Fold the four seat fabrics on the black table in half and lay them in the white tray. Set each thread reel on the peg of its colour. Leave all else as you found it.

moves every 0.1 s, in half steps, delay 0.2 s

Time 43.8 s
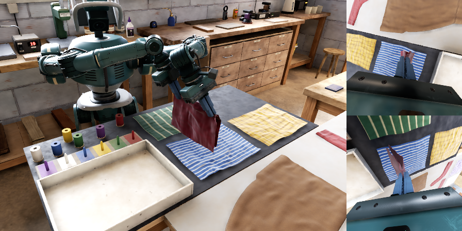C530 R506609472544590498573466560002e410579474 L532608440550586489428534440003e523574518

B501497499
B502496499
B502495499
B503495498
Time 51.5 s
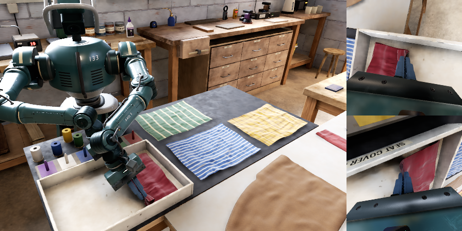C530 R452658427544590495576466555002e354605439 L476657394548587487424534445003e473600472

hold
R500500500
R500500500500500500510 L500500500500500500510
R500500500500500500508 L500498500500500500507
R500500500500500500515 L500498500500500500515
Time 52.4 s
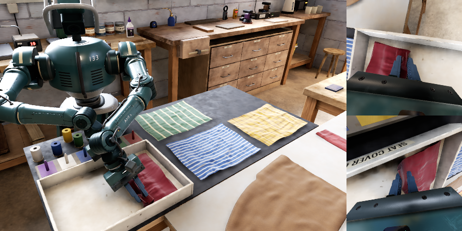C530 R452658427544590495576466555020e354605439 L476657394548587487424534445020e472600472

hold
R499498498500500500508 L500498500500500500508
L499498498
R497498497 L496498498
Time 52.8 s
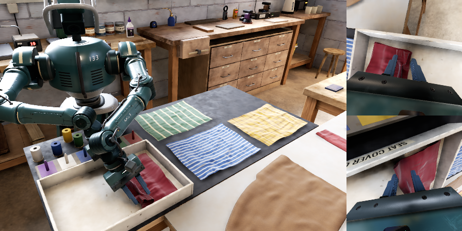C530 R452657427544590495576466555036e354605439 L476657394548587487424534445036e471600472

R487496490 L485496492
R476494484 L476494484
R469488479 L468488477
R469482479500500500520 L469482479500500500520
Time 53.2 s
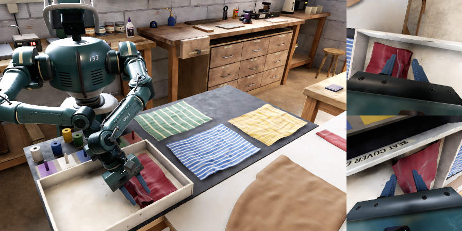C530 R451657426544590495576466555044e352605439 L475656393548587487424534445044e469600471

R473468486 L473468486
R481454495 L482454494
R497448503 L497446503
R510450509 L512450511
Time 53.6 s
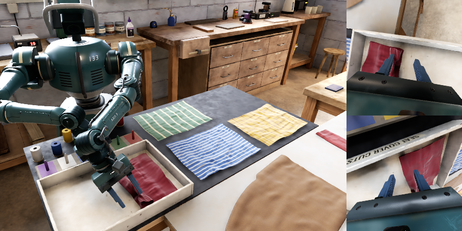C530 R444652422544590495576466555055e346603438 L469652389548587487424534445057e456600469

R520450515 L520450512
R520450515 L522450513e539462509
R528452521 L528452521
R537452526 L537454526
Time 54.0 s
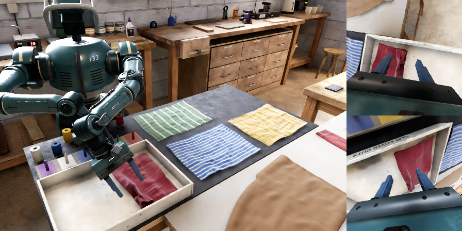C530 R445641424544590495576466555064e348597438 L470641390548587487424534445064e462593470

R543456529 L543456529
R539460528 L539458528
R523474518 L524474516
R507490505
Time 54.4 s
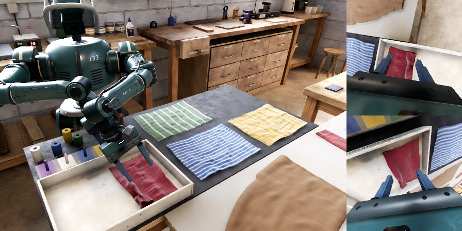C530 R453631429544590495576466555064e355591439 L477630396548586487424534445064e474586474

hold
hold
L501500502
B499502500
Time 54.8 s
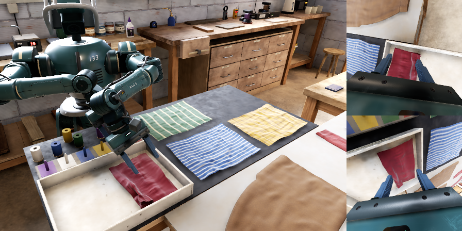C530 R456627431544590495576466555064e358589440 L480627398548587487424534445064e478584476

L500500500 B498505500
B497510500
B495514500
B493517500
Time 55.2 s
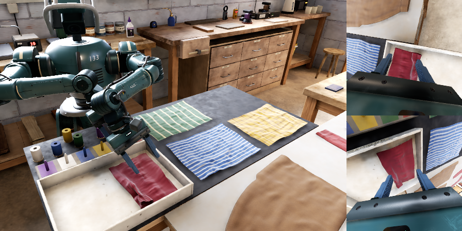C530 R456627432544590495576465555064e359589441 L481627398548587487424534445064e479584476

R501500502 B492520499
B491524499
B490527500
B489529500
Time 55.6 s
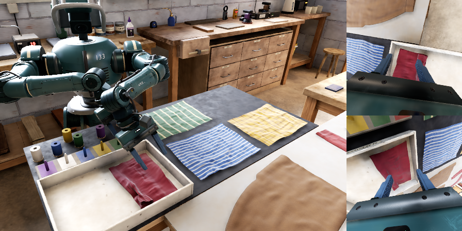C530 R462627436544590495576465555064e365589445 L487627403548587487424534445064e485584481

B488532499
B488534499
B487535500
B486536500
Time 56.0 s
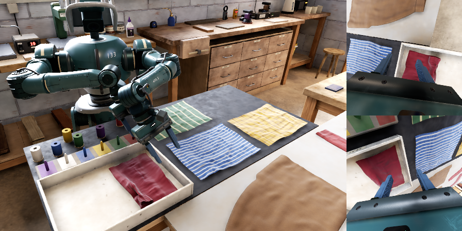C530 R473627444544590495576465555064e376589453 L498627411548587487424534445064e496584489

B486537499
B486538499
B486538500
B486538500
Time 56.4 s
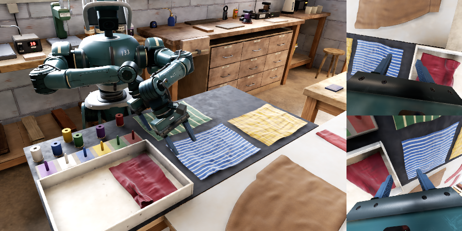C530 R487627454544590495576466555064e389589464 L511627421548587487424534445064e510584499

B486537499
B487535499
B488534500
B488532500
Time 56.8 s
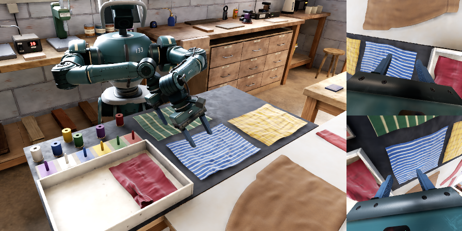C530 R501627465544590495577466554064e404589474 L526627431548587487423534446064e524584509

B489530499
B490527499
B491524500
B492520500
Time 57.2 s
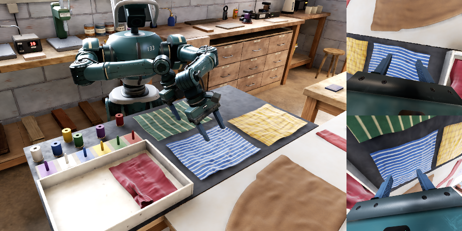C530 R513627474544590495577466554064e416589483 L538627440548587487423534446064e536584518

B493517500
B495514500
B496510500
B498506499
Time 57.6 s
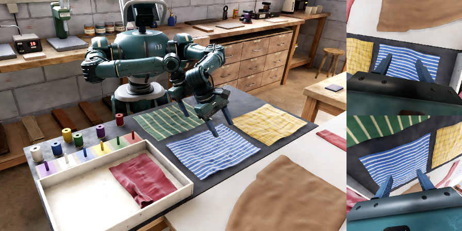C530 R521627480544590495577466554064e424589489 L546627446548587487423534446064e544584524

hold
hold
hold
hold
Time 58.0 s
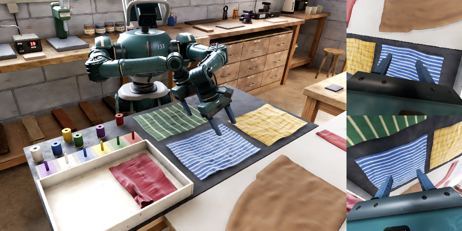C530 R524627481544590495577466554064e426589491 L548627448548587486423534446064e547584526

hold
R508518501494502508500 L508520501494502508500
R517536504487502516496 L514538501489502515496
R523544509486502517500 L521546503487502519500
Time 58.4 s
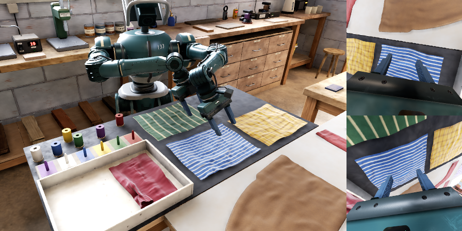C530 R524628481543590494577466554064e426589491 L548627447548587486423534446064e547584526

R521544506486504517494 L515544503485504520494
R517542504484504518500 L515544503487504519500
R518542506484504518500 L515542503487504519500
R521542506486504517500 L515542503487504519500
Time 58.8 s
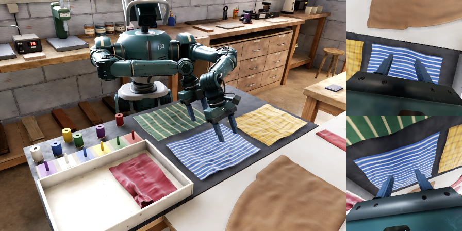C530 R528637482530594483582483555058e435589494 L552637448535590476418517445058e559588531

R518538506487504516500 L515540503486502517500
R511522504492502509500 L510524502491502510500
hold
hold
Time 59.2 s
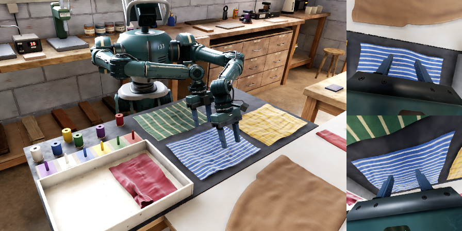C530 R532646484518595473584499554058e447589499 L555646449523591466416501446058e569595537

R500500500 L499500498
hold
hold
hold
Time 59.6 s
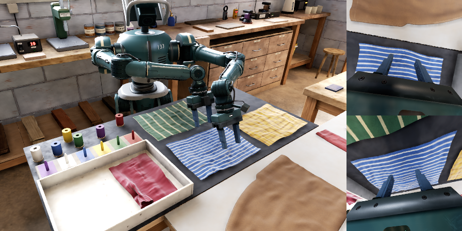C530 R532646484518594473584499554058e448590500 L555646449522591465415500447058e570595538

R497518500 L500518500
R496536498500500503500 L500534500501500502500
R497544497 L499542498
R496542498 L499540498e497510497
R493540498 L500540500
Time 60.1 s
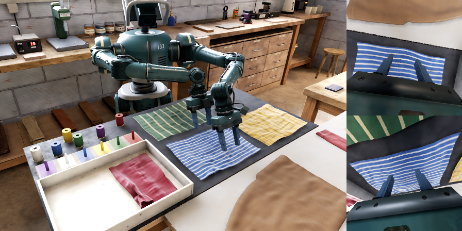C530 R532650484517595473584500554058e448591499 L555650449522591466415500447058e570597538

R496538498 L502536499
R499534498 L500534500
R500526500 L500526500
R500514500 L500514500
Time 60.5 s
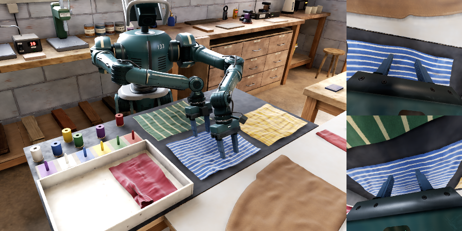C530 R531659483517595473584501554058e448596499 L555658448521592466415500447058e569600537

R500504500
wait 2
R500502500 L500502500
R500504500 L500504500
R502504499 L500506497
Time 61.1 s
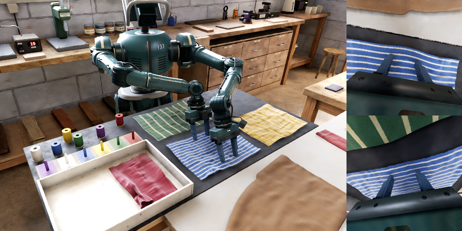C530 R531662483517595473584501554058e448598499 L555662448521592466415500447058e569602537

R502504499 L500506497
R500504497 L502506499
R500506497 L502508499500500500497
R500506497500500500497
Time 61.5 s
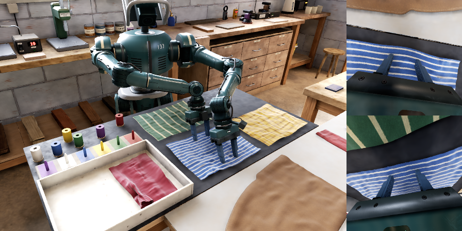C530 R531663483517595473584501554058e448598499 L555663448521592466415500447058e568602537

hold
L502508499
hold
hold
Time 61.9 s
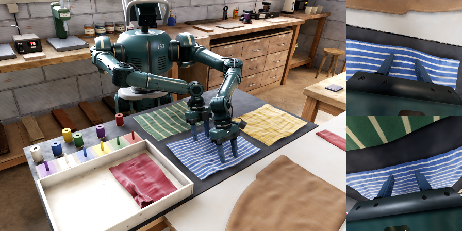C530 R531663483517595473584500554055e448598499 L555663448521591466415500447055e568603537

R500508497
R500506497500500500492 L503510497500498500492
hold
L502508499
hold
R499508498500500500494 L499510498500500500494
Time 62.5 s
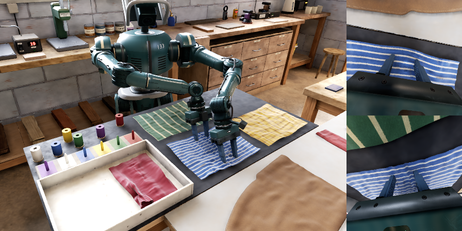C530 R531663483517595473584500554048e448599499 L555663448522591466416500446048e568603537

hold
R500506500 L500510500
R500508500501500502500 L500510500503502500500
R500508500501500502493 L500510500503502500493
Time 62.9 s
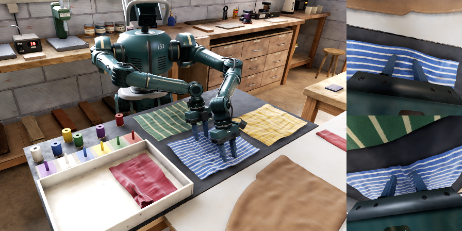C530 R531663483518594472584500554042e448599499 L555663448522591465416500446042e568603537

hold
L503510500
hold
R500506500500500500493 L503510500500498500493
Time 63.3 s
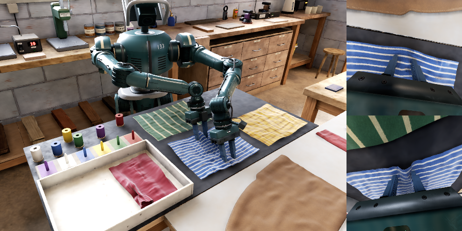C530 R531663483517595472584500554036e448599499 L555663447522591465415500447036e568603536

R500508500
R500508500501500502500
hold
R500508500501500502494 L501512502503500500494
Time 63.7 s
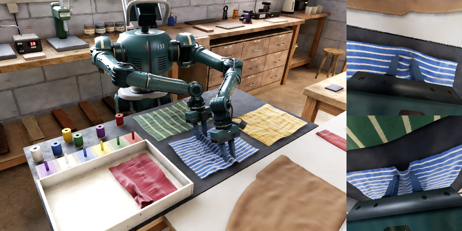C530 R531663483518594472584500554029e448598499 L555663447522591465416499446029e568603536

hold
L500510500
hold
R499508498500500500493 L500512500500500500492
hold
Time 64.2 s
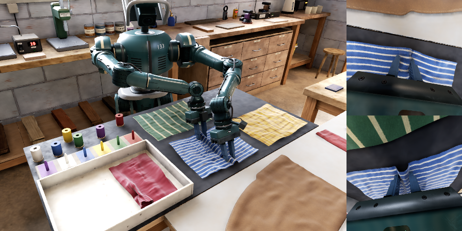C530 R531663483517595473584500554024e449599499 L555663447522591466416500446024e568603536

L501510502
hold
R499508498501500502493 L501512502503502500494
hold
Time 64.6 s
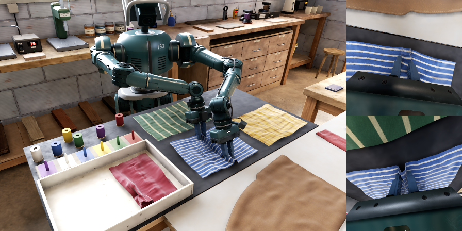C530 R531663483518594472584500554017e448599499 L555663447522591465416499446016e568603536

R500506500
hold
R500508500500500500497 L501512502501498502495
hold
L501510502
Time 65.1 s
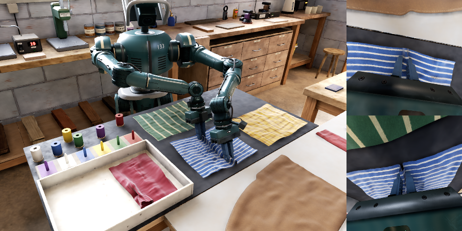C530 R531663483517595473584500554011e448599499 L555663447522591465415500447012e568603536

hold
R500508500501500502495 L501512502
L501512502502500499500
hold
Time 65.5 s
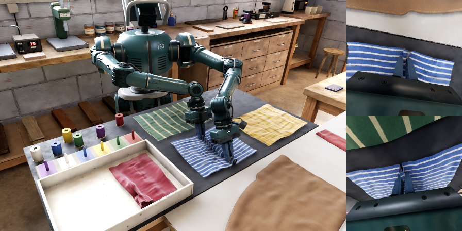C530 R531663482517594472584500554003e448598499 L555663447521591465416499446008e568603537

hold
hold
hold
hold
hold
hold
R500506500
hold
R500508500
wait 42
R500506500
L503510500
L503510500503502500500
R500504500
L501508502
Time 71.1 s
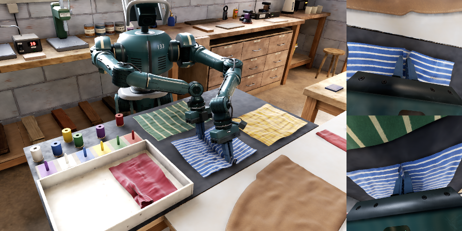C530 R531663482517595472584501554002e448598499 L555663447522591465416500446008e568603536

R500500500 L501506502
R500490500 L503496500
R500478500502502499500 L503482500
R500470500 L500472500
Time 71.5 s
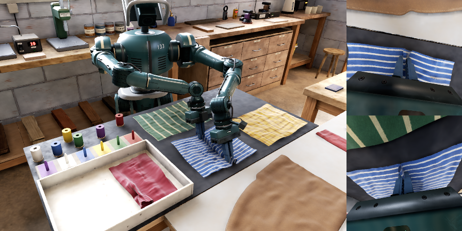C530 R531663482517595473584501554002e448598499 L555663447521591466415500447008e568603536

R500468500500500500500 L499468498
R501470502 L502470499
R500470500 L502470499
R500464500 L500464500
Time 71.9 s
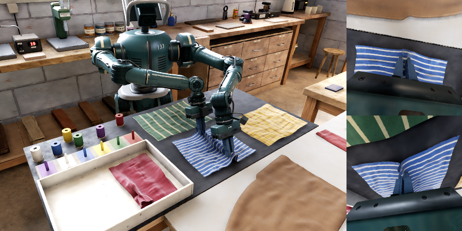C530 R531657482517595473585500553002e448595499 L555657447522592466415500447008e568600537

R500458500 L500456500
R500454500 L500456500
R499456498 L500456500
R502456499 L499456498
